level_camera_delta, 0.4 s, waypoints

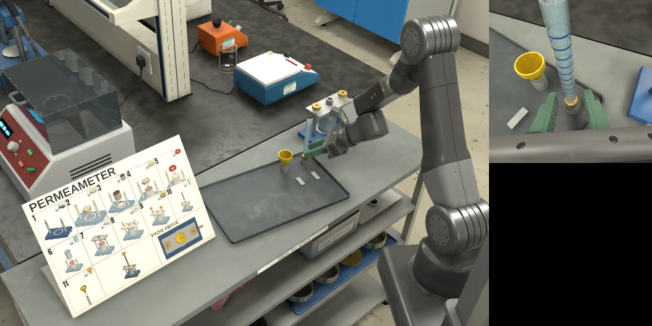R 216 1079 1325, -73 63 27, 36 0 93, 34. Base. Camera 1140, 1 65 76, 100 -1 0

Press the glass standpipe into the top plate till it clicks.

R492505503500500500500 B500500500
